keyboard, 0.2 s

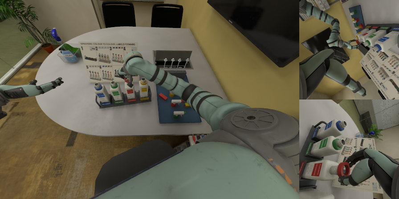R -115 431 426, 15 94 31, -90 0 44, 36, tips 12 14 104, 20 63 105, 5 62 106. L -398 309 277, -3 34 94, -100 0 -3, 81, tips 13 10 103, 18 -89 104, 3 -90 105. Base. Head -24 53. Camera 650, 3 84 54, 100 -3 0

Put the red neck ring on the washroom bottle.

R> d2 f1 x15
